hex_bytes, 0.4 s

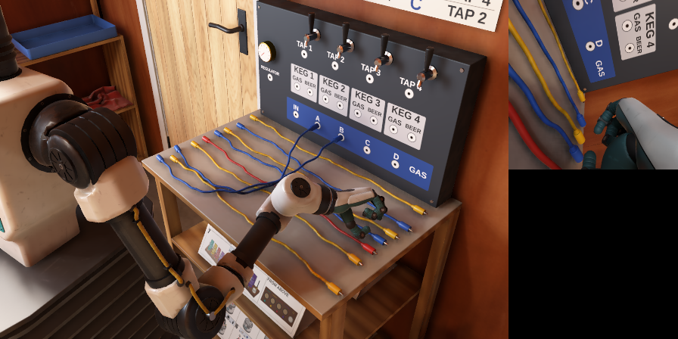R 243 719 770, 61 74 -28, 71 -35 61, 14, tips 18 26 106, 17 67 108, 7 44 74, -10 40 66, -21 39 59. Base. Camera 754, -2 58 81, 100 4 0

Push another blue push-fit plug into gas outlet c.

87D7BC89F83E7D67D7D99800800800800800800800800800800800800800800800800800800
